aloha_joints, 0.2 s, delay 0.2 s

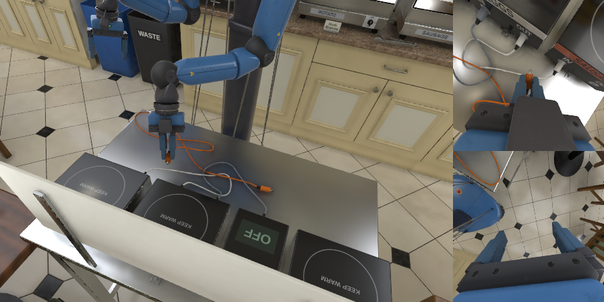R joints 18 -14 135 0 -108 106, 354 -306 184, 20 -7 -98, 81 -55 20, 94. L joints -24 7 90 -23 -84 59, 529 109 84, 37 26 -89, 57 -82 0, 14. Torso joints 809. Base. Camera 915 509 680, -60 -33 -73, -54 84 7
[-0.423, 0.127, 1.575, -0.405, -1.460, 1.029, 0.15, 0.322, -0.243, 2.348, 0.002, -1.891, 1.846, 1.00, 0.809, 0.000, 0.000, 0.000]

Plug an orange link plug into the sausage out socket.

[-0.564, 0.274, 1.338, -0.384, -1.346, 0.990, 0.00, 0.322, -0.243, 2.348, 0.003, -1.891, 1.846, 1.00, 0.809, 0.000, 0.000, 0.000]
